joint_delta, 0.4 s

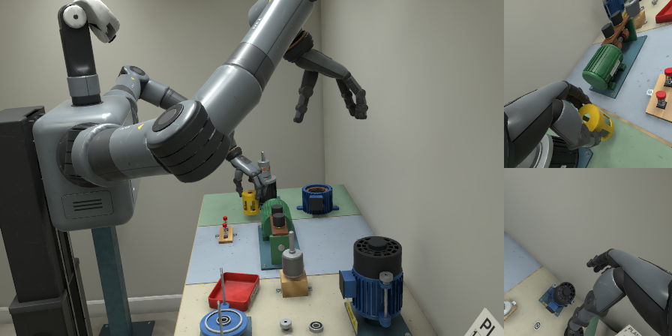R joints 79 75 -38 100 -100 94 -139, 542 -180 478, 0 0 -100, 100 0 0, 96, tips 17 -13 122, 29 106 123, 6 107 125, -18 107 121. L joints 14 106 -45 107 135 -26 -56, 452 455 90, 1 0 -100, -79 61 -1, 51, tips 16 -14 123, 27 -81 124, 6 -82 124, -13 -40 59. Torso joints 755. Camera 260 -1090 668, 13 95 -30, 99 -15 -7

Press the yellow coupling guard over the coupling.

R504498500497500503499500 L587627488529619427492485t500490499i500505500m500504499r500499498 T498
